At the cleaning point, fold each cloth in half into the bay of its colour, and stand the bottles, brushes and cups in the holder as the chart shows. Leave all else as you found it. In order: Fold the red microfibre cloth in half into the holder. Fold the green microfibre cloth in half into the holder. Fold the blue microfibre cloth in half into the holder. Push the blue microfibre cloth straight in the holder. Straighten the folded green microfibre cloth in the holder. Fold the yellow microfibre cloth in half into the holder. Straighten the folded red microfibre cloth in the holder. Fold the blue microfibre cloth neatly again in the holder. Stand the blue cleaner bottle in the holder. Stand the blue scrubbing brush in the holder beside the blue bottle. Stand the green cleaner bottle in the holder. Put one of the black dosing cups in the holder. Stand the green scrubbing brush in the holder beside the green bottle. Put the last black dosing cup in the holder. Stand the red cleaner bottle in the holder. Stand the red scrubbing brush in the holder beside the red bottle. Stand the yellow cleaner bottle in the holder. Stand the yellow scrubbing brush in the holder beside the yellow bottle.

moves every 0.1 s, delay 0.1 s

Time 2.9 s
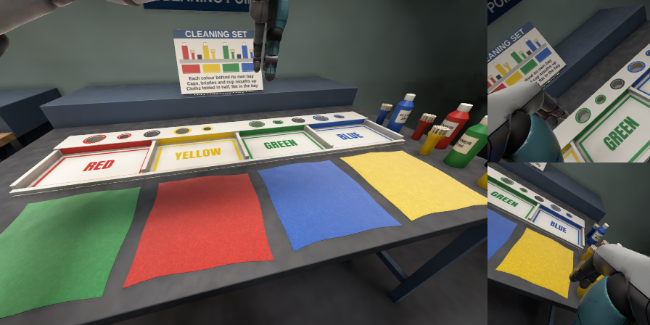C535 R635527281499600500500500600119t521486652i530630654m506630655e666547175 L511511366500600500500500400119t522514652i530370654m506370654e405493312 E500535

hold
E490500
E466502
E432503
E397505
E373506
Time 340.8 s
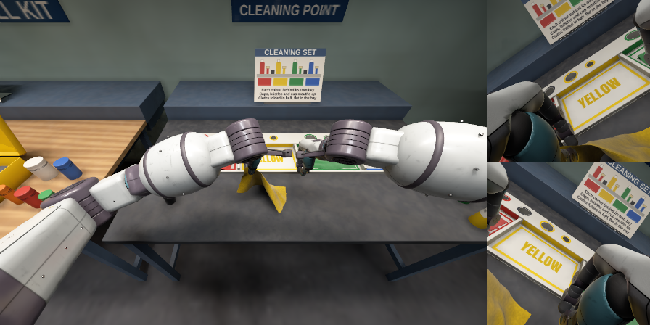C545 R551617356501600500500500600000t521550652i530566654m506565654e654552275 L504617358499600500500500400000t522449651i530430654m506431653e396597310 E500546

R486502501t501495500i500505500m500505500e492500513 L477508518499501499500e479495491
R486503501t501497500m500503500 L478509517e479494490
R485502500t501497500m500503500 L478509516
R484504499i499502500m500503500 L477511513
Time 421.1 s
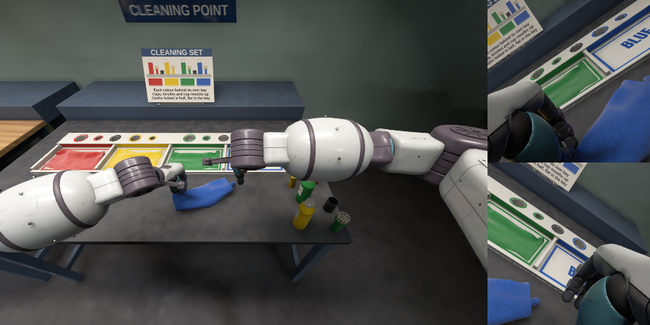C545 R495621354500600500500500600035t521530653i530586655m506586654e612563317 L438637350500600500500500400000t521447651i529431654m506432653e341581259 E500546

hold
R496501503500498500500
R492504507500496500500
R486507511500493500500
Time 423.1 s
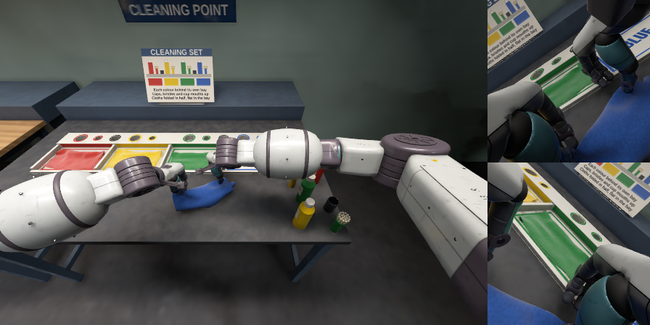C545 R470646372500600500459500591031t521532654i530584655m506583654e594572323 L438637350500600500500500400000t521447651i529431654m506432653e341581259 E500546

R499516500
R500509500
hold
hold
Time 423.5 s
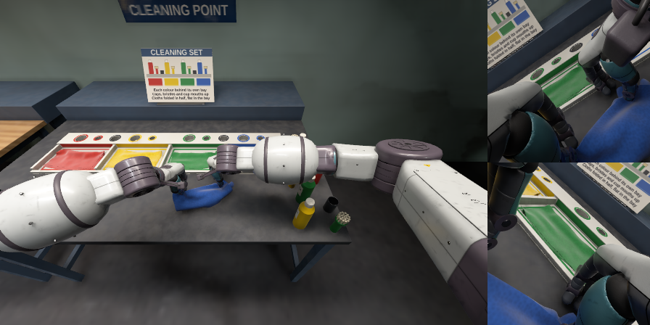C545 R470651372500600500459500591030t521533654i530583655m506583654e593575322 L438637350500600500500500400000t521447651i529431654m506432653e341581259 E500546

hold
R500501500
R500502500
R500504500
R500504500
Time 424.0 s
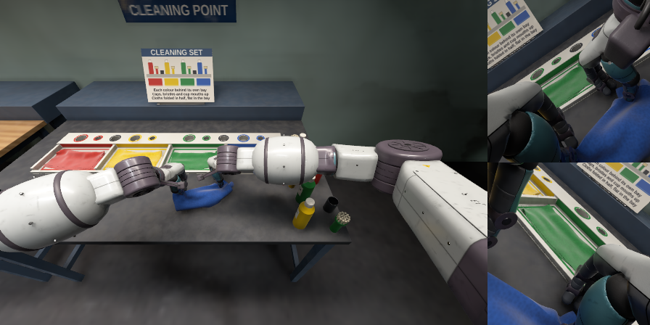C545 R470652372499600500459500591030t521533654i530583655m506583654e593576322 L438637350500600500500500400000t521447651i529431654m506432653e341581260 E500546

R500505500t500500499
R500504500
R500504500
hold
hold
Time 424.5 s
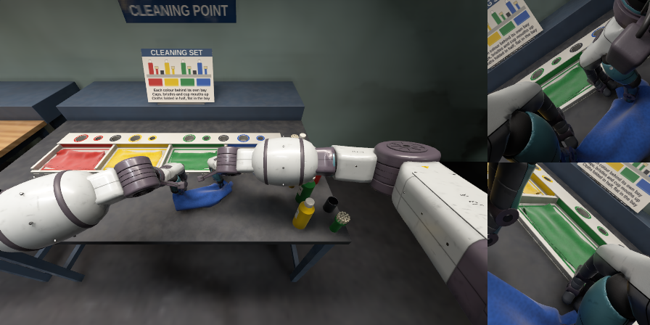C545 R470653372499600500459499591030t521532653i530583655m506582654e593576322 L438637350500600500500500400000t521447651i529431654m506432653e341581260 E500546

Rm500502501
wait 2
R501504500t500501501i500499500m500499500
Rt500501500i500498500
R501505500t501505499i500495499m500498499
R501505499t501510498i500492498m500496499
Rt500499500i500499500m500499500
R501505499i500502501m500501501
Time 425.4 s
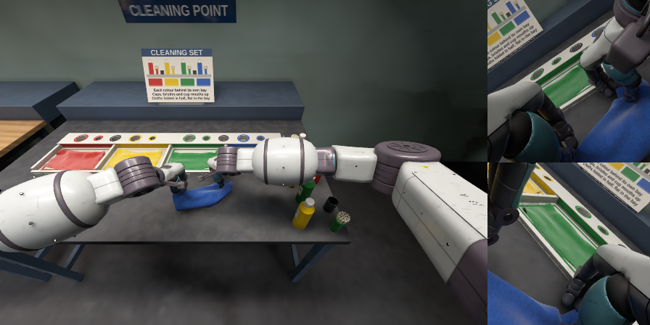C545 R470653372500600500459500591025t521534652i530578654m506581654e593576322 L438637350500600500500500400000t521447651i529431654m506432653e341581260 E500546

Rt500502500i500500501m500500501
R501504499t501508499i500495499m500498499
Rt501512497i500492497m500495498
R501504499t501513497i500492497m500495498 L500500500
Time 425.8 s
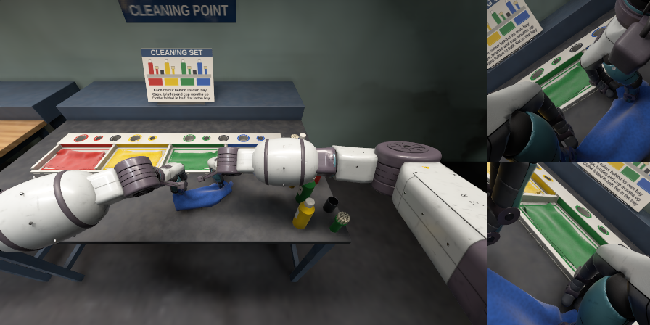C545 R470653372500600500459500591022t521536652i530577654m506580654e593577322 L438637350500600500500500400000t521447651i529431654m506432653e341581260 E500546

Ri500495499
Rt501505499i500498500
R500502499t500503500i500498500m500498500
Rt500503500
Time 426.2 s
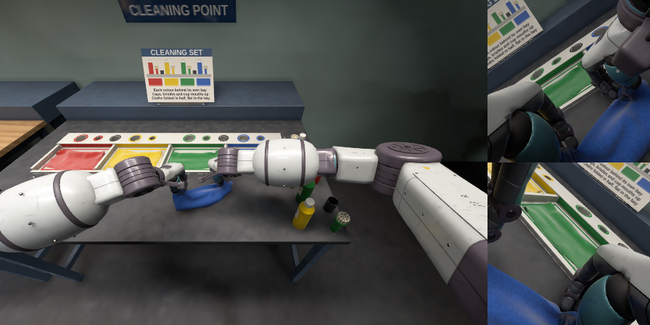C545 R471653371499600500459500591006t522547650i530570652m506575653e594577321 L438637350500600500500500400000t521447651i529431654m506432653e341581260 E500546

Rt500503500i500498500m500498500
Rt500503500i500497500m500497500
Rt501509497i500494498m500495499
Rt501511497i500492498m500495499
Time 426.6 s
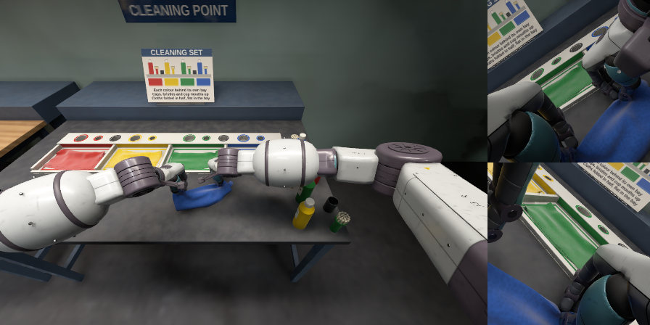C545 R471653371499600500459500591003t522548650i530569652m506574653e594577321 L438637350500600500500500400000t521447651i529431654m506432653e341581260 E500546

Rt501511496m500495498
Rt501511496i499492497m500496499
Rt501512496i499491497m500496499
hold
Rt501513496
Ri500490497m501496499
hold
Rt501514495i500489496m500496499
Rm500496499
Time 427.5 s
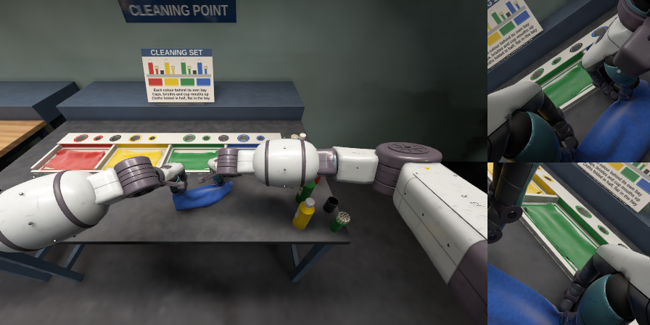C545 R470653371499600500459499591000t522549651i530567653m506568653e594577321 L438637350500600500500500400000t521447651i529431654m506432653e341581260 E500546

R501503500t501512496i499490497
R500500501499500499500t501509497i499493497m500498499
R500498502t500507498i500494498
R500495502t500504499i500497499m500501500
R501493500t500498501i500502500m500503501
R501493498t499492502i500508501m500507502
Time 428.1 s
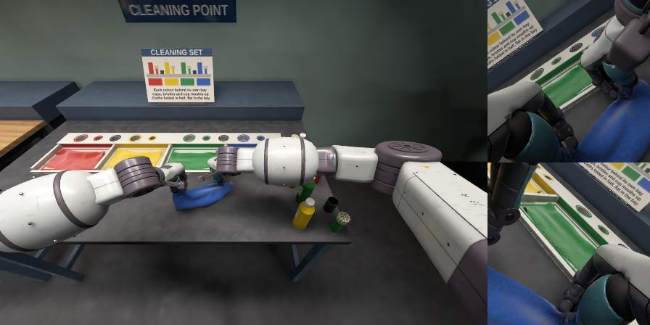C545 R471652371500600499459501591000t522549651i530567654m506568653e593576322 L438637350500600500500500400000t521447651i529431654m506432653e341581259 E500546

R501495497t499494502i500506501m500504501
R501496497t500492501i500507501m500506501
R501497497t500498500i500501500m500501500
R501498497t500495500i500504500m500504500
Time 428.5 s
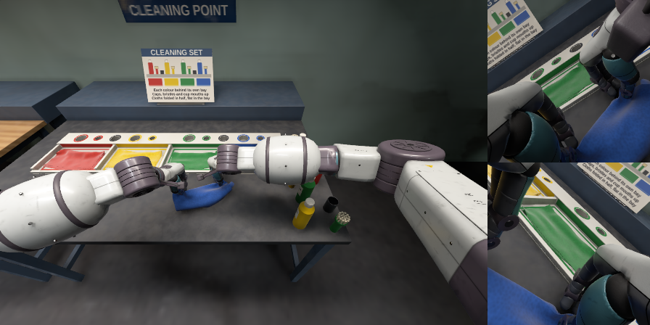C545 R471650371500600500459500591011t521543653i530574655m506574655e594575322 L438637350500600500500500400000t521447651i529431654m506432653e341581260 E500546

R501499497t500499500i500501500m500501500
R501501498t500496500i500504500m500504500
R501503498t500494500i500506500m500506500
R500505499
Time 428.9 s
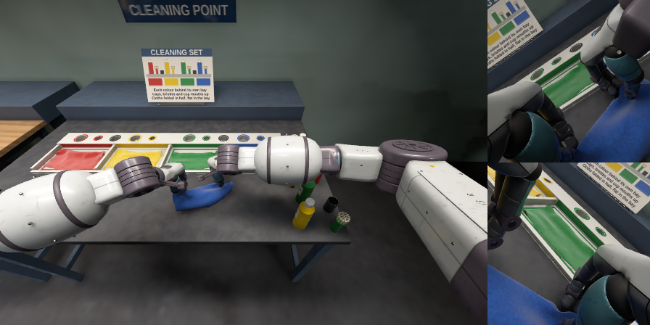C545 R471649369500600500459500591017t521539653i530577655m506577655e595575321 L438637350500600500500500400000t521447651i529431654m506432653e341581259 E500546

R500506500
R500507500i500501500
R500506500
R500504500
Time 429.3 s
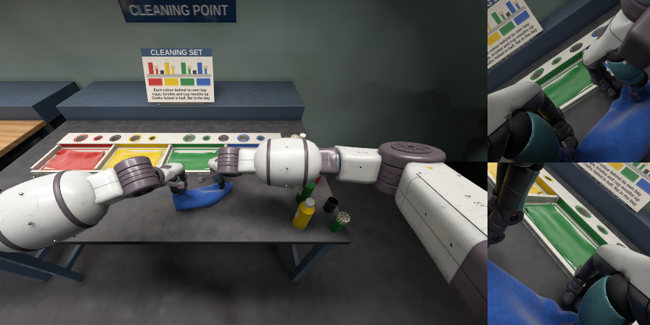C545 R471651369500600499459501591028t521534653i530582655m506582655e595577321 L438637350500600500500500400000t521447651i529431654m506432653e341581259 E500546

hold
hold
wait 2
R500502500
R500504500
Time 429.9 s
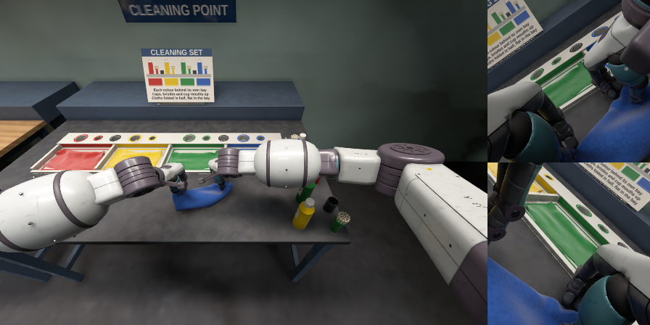C545 R471652369500600499459501591028t521534653i530582655m506582655e595577321 L438637350500600500500500400000t521447651i529431654m506432653e341581259 E500546

R500505500
hold
hold
R500504500
hold
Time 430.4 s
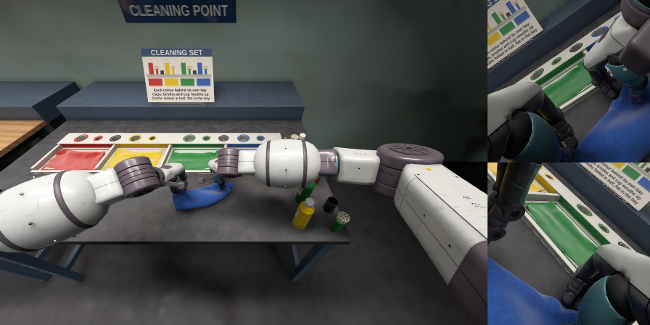C545 R471653369500600499459501591028t521534653i530582655m506582655e594577321 L438637350500600500500500400000t521447651i529431654m506432653e341581260 E500546

hold
Rt501500501
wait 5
R500504500500500499500t501501500i500499500m500499500
Ri500498500m500498500
Rt501502500i500499500m500499500
R500505500
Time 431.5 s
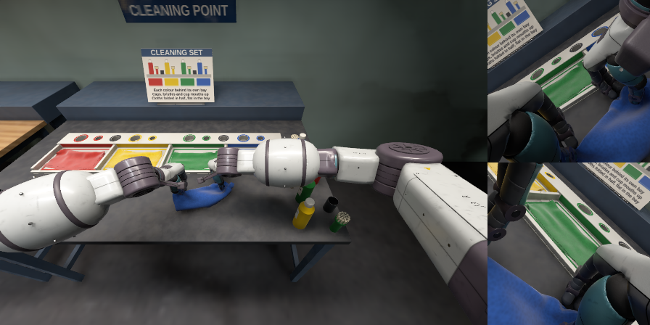C545 R471653369501600498459502591026t521535654i530581655m506581655e594577321 L438637350500600500500500400000t521447651i529431654m506432653e341581260 E500546

Rt501506499i500498500m500499500
Rt500503500m500498500
R500504501i500499500m500499500
Rt501508498i500497499m500498499
Rt502514497i500493498m500496499
